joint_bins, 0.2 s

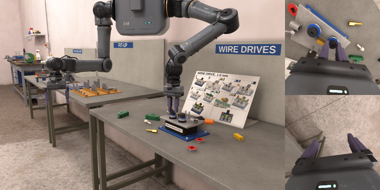R joints -2 0 17 102 10 -98 113, 407 -366 137, 4 1 -100, 65 -76 2, 94. L joints 65 53 -110 112 -56 -28 -50, 316 259 117, 0 0 -100, -22 -97 0, 24. Torso joints 634. Base. Camera 1463 451 442, -93 -29 -21, -29 96 -1

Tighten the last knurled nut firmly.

128 128 128 128 128 128 128 255 139 124 114 128 133 132 43 37 128 128 128 128
